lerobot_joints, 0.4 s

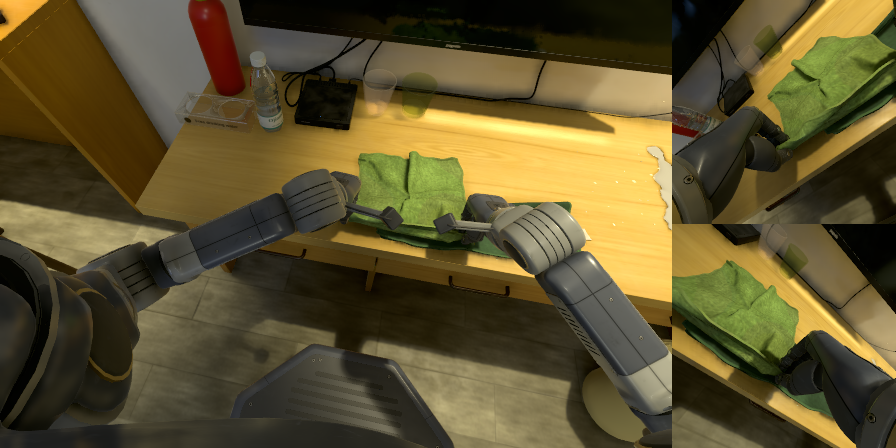R joints 68 41 -97 117 18 -77 42, 442 -166 540, 0 0 -100, 100 5 0, 0, tips 13 39 125, 20 54 126, 1 52 126, -13 47 122, -28 49 110. L joints 40 38 -89 111 9 -85 53, 441 64 538, 0 0 -100, -100 9 0, 0, tips 14 -40 124, 21 -52 126, 4 -51 125, -12 -47 121, -28 -49 109. Torso joints 260. Camera 98 13 1104, 49 10 -87, 20 -98 0
{"right_j1.pos": 67.6, "right_j2.pos": 40.6, "right_j3.pos": -97.1, "right_j4.pos": 116.5, "right_j5.pos": 17.6, "right_j6.pos": -77.3, "right_j7.pos": 41.8, "right_grip.pos": 0, "right_thumb_x.pos": 13.0, "right_thumb_y.pos": 39.0, "right_thumb_z.pos": 124.8, "right_index_x.pos": 20.0, "right_index_y.pos": 53.9, "right_index_z.pos": 126.5, "right_middle_x.pos": 0.9, "right_middle_y.pos": 52.0, "right_middle_z.pos": 126.2, "right_ring_x.pos": -12.8, "right_ring_y.pos": 47.0, "right_ring_z.pos": 121.9, "right_little_x.pos": -27.9, "right_little_y.pos": 48.7, "right_little_z.pos": 109.6, "left_j1.pos": 40.5, "left_j2.pos": 37.9, "left_j3.pos": -89.1, "left_j4.pos": 111.0, "left_j5.pos": 9.3, "left_j6.pos": -85.2, "left_j7.pos": 53.4, "left_grip.pos": 0, "left_thumb_x.pos": 14.5, "left_thumb_y.pos": -40.5, "left_thumb_z.pos": 124.1, "left_index_x.pos": 21.1, "left_index_y.pos": -52.0, "left_index_z.pos": 126.1, "left_middle_x.pos": 4.0, "left_middle_y.pos": -50.8, "left_middle_z.pos": 125.0, "left_ring_x.pos": -12.4, "left_ring_y.pos": -46.8, "left_ring_z.pos": 121.4, "left_little_x.pos": -28.0, "left_little_y.pos": -49.2, "left_little_z.pos": 109.5, "t1.pos": 259.5}

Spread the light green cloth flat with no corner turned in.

{"right_j1.pos": 69.4, "right_j2.pos": 39.8, "right_j3.pos": -99.4, "right_j4.pos": 116.9, "right_j5.pos": 16.4, "right_j6.pos": -76.6, "right_j7.pos": 41.9, "right_grip.pos": 0, "right_thumb_x.pos": 19.1, "right_thumb_y.pos": 73.8, "right_thumb_z.pos": 107.7, "right_index_x.pos": 19.4, "right_index_y.pos": 31.8, "right_index_z.pos": 116.5, "right_middle_x.pos": 4.4, "right_middle_y.pos": 40.4, "right_middle_z.pos": 120.2, "right_ring_x.pos": -12.8, "right_ring_y.pos": 46.9, "right_ring_z.pos": 121.9, "right_little_x.pos": -27.9, "right_little_y.pos": 48.7, "right_little_z.pos": 109.6, "left_j1.pos": 41.5, "left_j2.pos": 36.7, "left_j3.pos": -90.7, "left_j4.pos": 111.3, "left_j5.pos": 7.7, "left_j6.pos": -85.1, "left_j7.pos": 54.1, "left_grip.pos": 0, "left_thumb_x.pos": 19.7, "left_thumb_y.pos": -72.2, "left_thumb_z.pos": 108.1, "left_index_x.pos": 18.6, "left_index_y.pos": -31.5, "left_index_z.pos": 116.9, "left_middle_x.pos": 4.7, "left_middle_y.pos": -42.6, "left_middle_z.pos": 120.7, "left_ring_x.pos": -12.4, "left_ring_y.pos": -46.7, "left_ring_z.pos": 121.4, "left_little_x.pos": -28.0, "left_little_y.pos": -49.2, "left_little_z.pos": 109.5, "t1.pos": 259.6}
